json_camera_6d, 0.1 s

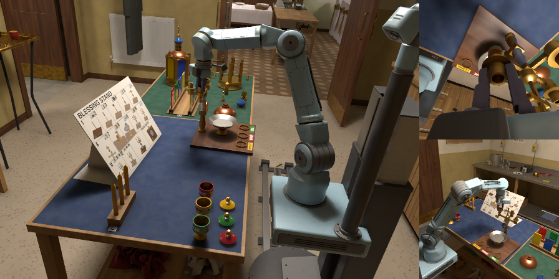R -30 -211 1361, -5 88 48, -58 -42 70, 21. Base. Camera 731, 6 -88 -48
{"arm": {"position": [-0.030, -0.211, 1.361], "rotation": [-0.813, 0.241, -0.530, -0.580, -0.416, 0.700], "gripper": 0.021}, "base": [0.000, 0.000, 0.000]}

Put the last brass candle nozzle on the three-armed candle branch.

{"arm": {"position": [-0.030, -0.206, 1.363], "rotation": [-0.813, 0.241, -0.531, -0.580, -0.416, 0.700], "gripper": 0.014}, "base": [0.000, 0.000, 0.000]}
